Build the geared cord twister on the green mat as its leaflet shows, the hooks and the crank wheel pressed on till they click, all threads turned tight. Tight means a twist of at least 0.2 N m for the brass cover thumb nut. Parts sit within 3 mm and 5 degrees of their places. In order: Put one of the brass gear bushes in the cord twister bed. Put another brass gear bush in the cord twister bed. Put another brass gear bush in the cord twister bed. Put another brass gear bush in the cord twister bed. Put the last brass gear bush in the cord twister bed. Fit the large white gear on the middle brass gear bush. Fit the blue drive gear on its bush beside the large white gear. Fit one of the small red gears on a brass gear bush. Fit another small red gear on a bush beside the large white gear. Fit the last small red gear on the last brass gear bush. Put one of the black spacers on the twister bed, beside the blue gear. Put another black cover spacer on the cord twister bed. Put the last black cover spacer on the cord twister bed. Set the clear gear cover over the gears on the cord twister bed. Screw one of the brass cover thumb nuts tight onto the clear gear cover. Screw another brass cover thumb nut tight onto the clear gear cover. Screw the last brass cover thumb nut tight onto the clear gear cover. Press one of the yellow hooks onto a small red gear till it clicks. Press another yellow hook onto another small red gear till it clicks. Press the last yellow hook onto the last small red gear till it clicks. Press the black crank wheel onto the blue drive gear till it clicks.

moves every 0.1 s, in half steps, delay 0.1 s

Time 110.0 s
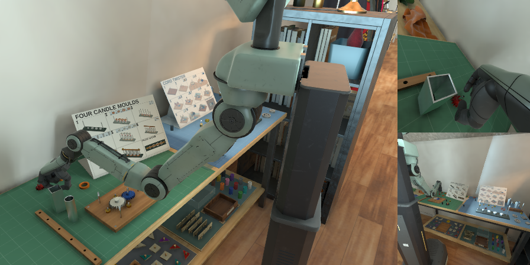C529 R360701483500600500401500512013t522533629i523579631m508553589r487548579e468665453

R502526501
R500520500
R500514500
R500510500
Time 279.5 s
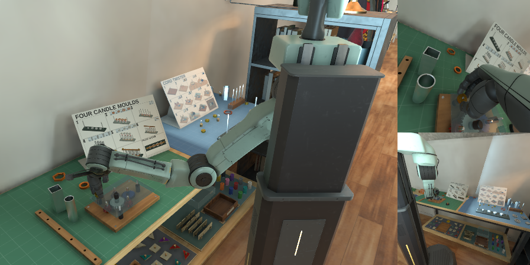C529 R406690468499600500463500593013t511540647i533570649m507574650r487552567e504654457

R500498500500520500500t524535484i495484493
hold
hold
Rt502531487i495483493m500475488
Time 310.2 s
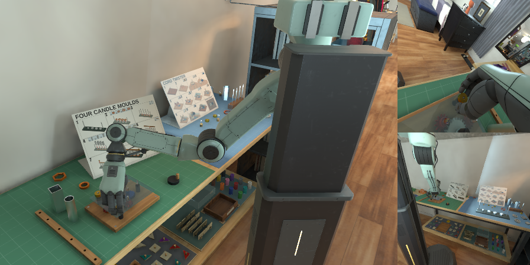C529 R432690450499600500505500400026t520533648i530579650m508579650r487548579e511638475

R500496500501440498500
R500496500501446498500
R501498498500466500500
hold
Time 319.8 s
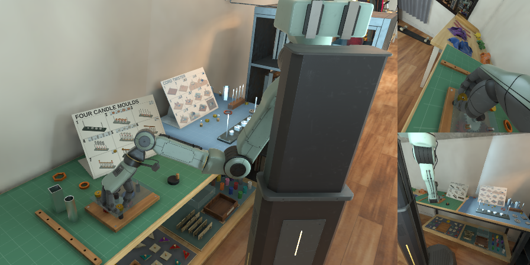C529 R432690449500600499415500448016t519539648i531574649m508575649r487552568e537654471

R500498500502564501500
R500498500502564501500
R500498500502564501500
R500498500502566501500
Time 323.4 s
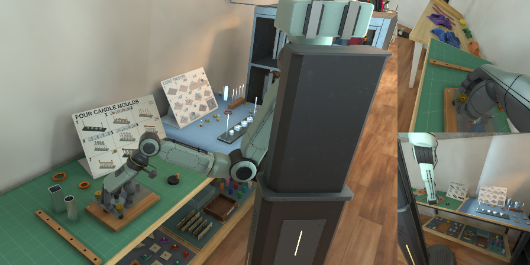C529 R432690449500600501408501461026t519534648i531579650m508579650r487548579e542656469

R499498502498432499500
R499500502498430499500
R499500502498428499500
R498498501498422499500
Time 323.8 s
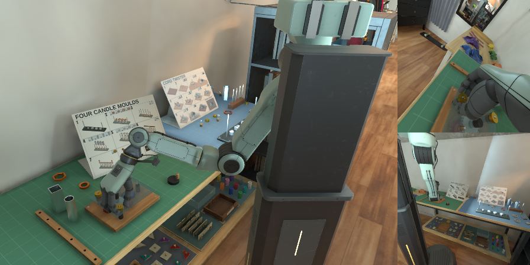C529 R432690450500600501441500419026t519534648i531579650m508579650r487548579e532652473

R498498501498420499500
R498498499501422498500
R500498500501424498500r500500501
R500498500499428498500
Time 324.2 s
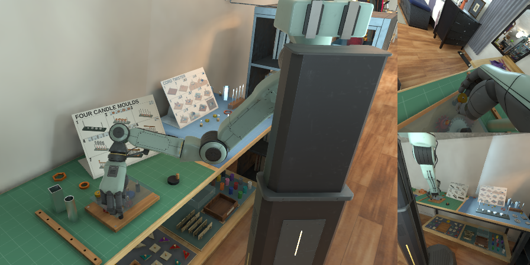C529 R432690450499600501497501400026t519534648i531579650m508579650r487548579e516641475

R498498499499434498500
R498496499500440500500
R500496500502446501500
R501498498502466499500
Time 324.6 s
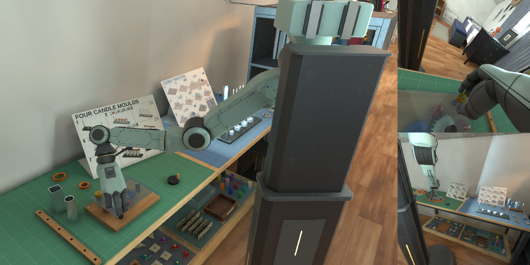C529 R432690450499600499545500411026t519534648i531579650m508579650r487548580e500627474

hold
R502498501500500500500
R501500502
Ri500498500m500497500
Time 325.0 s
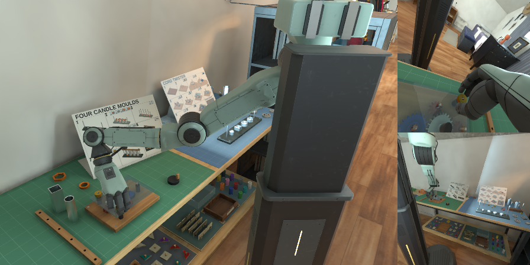C529 R432690450500600500554500416026t519534648i531579650m508579650r487548580e496621472

R498500499500502500500t500503501i500495500m500494500
R500500500500504500500i500495500m500494500
R500500500500506500500t500504500i500495500m500499499
R500500500500506500500t501507498i499497499m500495498r500500499
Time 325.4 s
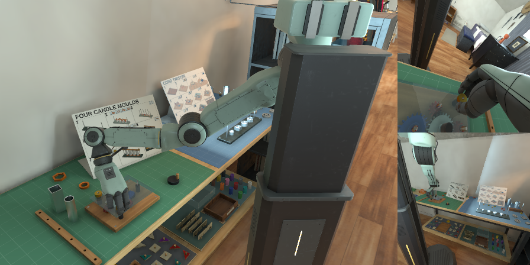C529 R432690450500600500552500415020t519535649i531574650m508575651r487548580e496622472

R499500502500506500500t502521493i498491497m499488495r500500497
R500500500500510500500t503525491i498489495m499486494r500500496
R502498501500528500500i498488496m499486494r500500496
R502498501500550500500t503525492i498487496m500486494r500500497
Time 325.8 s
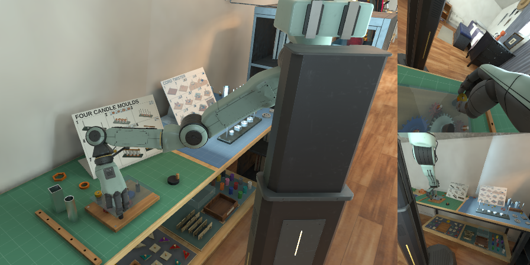C529 R432690450500600500545500411016t520538648i531573649m508574650r487549577e498624473

R502498501500560500500t503526491m499485494r500500497
R502498501499566502500t503530489i497485495m499483493r500500497
R502500501499574502500t503531488i497485494m499482492r500501497
R502500501500576500500m500483492r500501497
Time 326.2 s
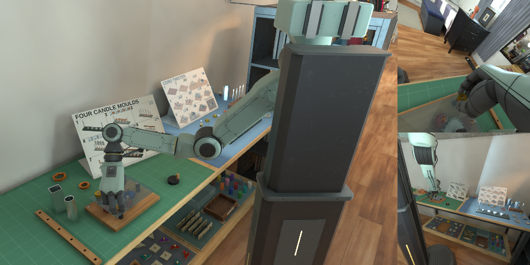C529 R432690450500600500499500400016t520538648i531573650m507574650r487549572e510637475

R502500501500578500500t503528489m500484493r500501497
R502500501499578502500t503527490i498487495m499485493r500501497
R502498499501576502500t503525491i498488496m499485494
R502498499502572501500m499486494r500501498
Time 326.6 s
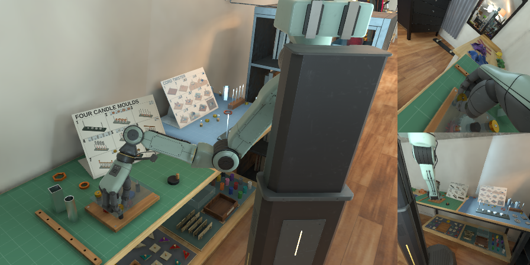C529 R432690450500600500443500418016t519538648i531573650m508574650r487550569e527649474

R502500501500570500500t502524492r500501499
R502500499500568500500t502523492
R502498499502568501500t502522492i498489496
R502498501502566501500t502522493m500487494
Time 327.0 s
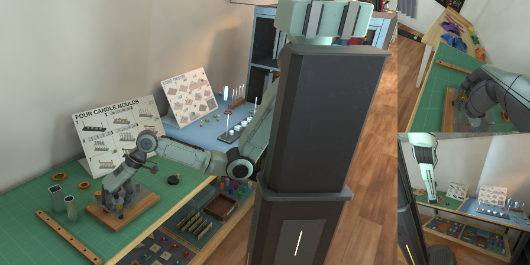C529 R432690449501600499409500459016t519538648i531573650m508574650r487551567e539655470

R502500499502564501500
R502498499502566501500
R502498499502566501500t502523492i497488496m499486494
R502500499502566501500
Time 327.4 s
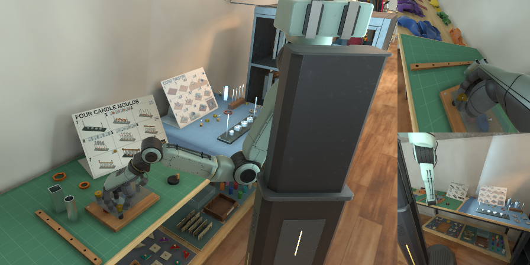C529 R432690449500600499400500509016t519538648i531573650m509575650r487551567e544657466

R502498499502568501500
R502498501501570498500
R500500500501572498500t503524491i498487495m499485493
R501498498502574499500
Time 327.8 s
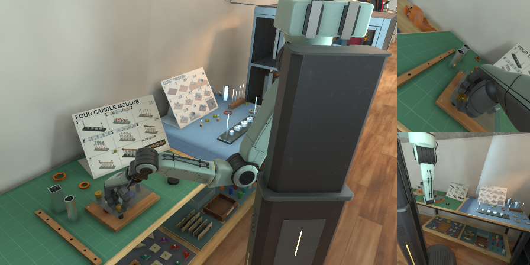C529 R432690449500600499418500558016t519538648i531573650m509574650r487551567e540655461

R501498498502576499500
R501498498501578498500t502527490i497486495m499484493
R501498498501580498500t503529489i497485495
R500498500501564498500t503530489m499483493
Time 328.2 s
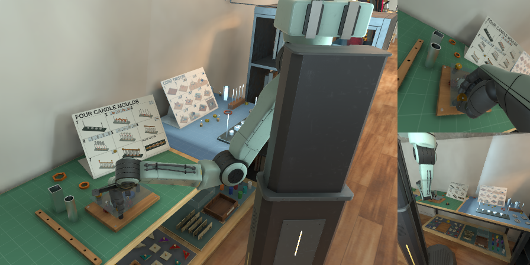C529 R432690449499600499465500594016t520538648i531573650m509574650r487551567e528648453

R502496501501532498500
R502496499501508498500t502529489
Rt502526490i498487495m498485493
Rt502524492i498488496m498486494
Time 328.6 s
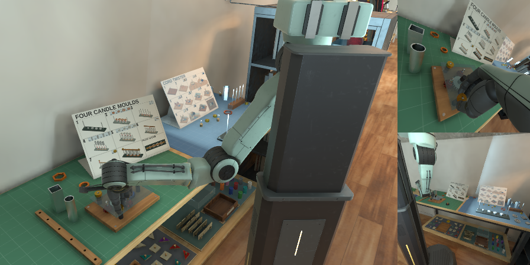C529 R432690449500600500487500599016t520538648i531573650m509574650r487551567e520642449

Rt501514496i499493498m500492497
R502498499500496500500t500501500i499499500m501499500
R502498499500494500500t500499500i499500500m501500500
R501498498500494500500i499501500m500501500
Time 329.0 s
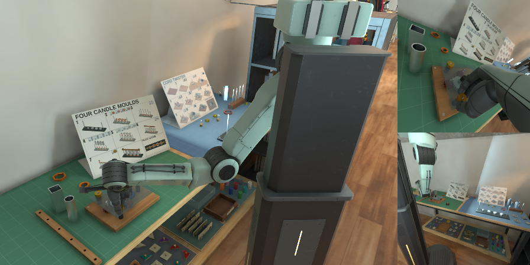C529 R432690449500600500485500599019t520536649i531574650m509575651r487551567e521642449

R501500498500480500500t499500499
R500500500498448499500t500499499i500500499m500501499
R502500501498426499500t500496500i500503499m501504499
R504500501500420500500i500504499
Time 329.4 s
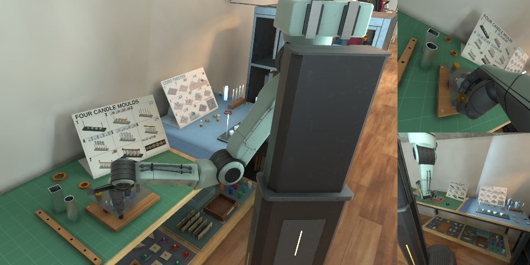C529 R432690449500600500459501591022t520535648i531576650m509577651r487551567e526646452

R502500501499420502500
R502500501499424502500t499500500i500501500m499501500r500499503
R502500501499428502500t500501500m499500500r500497507
R500500500499432502500r500497508
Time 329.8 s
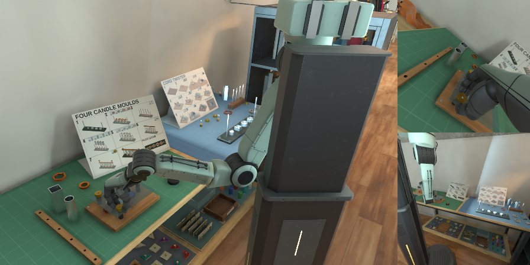C529 R432690449501600500415500552028t520532648i531580649m509580650r487550569e539654459

R500502500499434502500m500499500r500499507
R501502502498434499500r500500505
R499500502498436499500
R499500502498436501500r500500502
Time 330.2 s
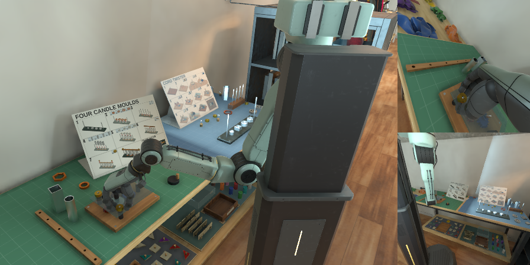C529 R432690449500600501400500503027t520533648i531579649m509579650r487548578e544657465

R501502502498436499500
R499500502498436499500
R500500500498434499500
R500500500498432499500
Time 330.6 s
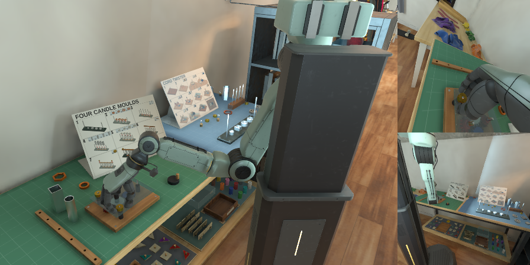C529 R432690449500600501411500455027t520533648i531579649m509579650r487548579e541656469

R499500502498432499500
R499500502499430498500
R499500502499424498500
R498500501499420498500
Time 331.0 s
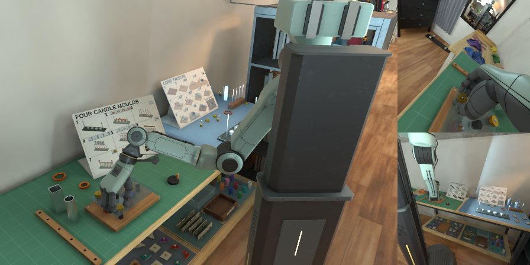C529 R432690450500600501447500415027t520533648i531579649m509579650r487548579e530651473

R498500501499420498500
R500498500501424498500
R500498500501426498500
R500498500499430498500
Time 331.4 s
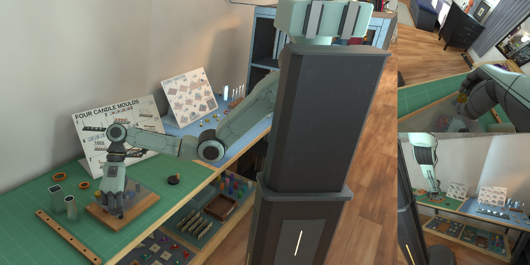C529 R432690450499600501504501400026t520533648i531579649m509579650r487548579e514640475

R500498500499436498500
R500498500500440500500
R500498500500456500500
R500498500501480498500
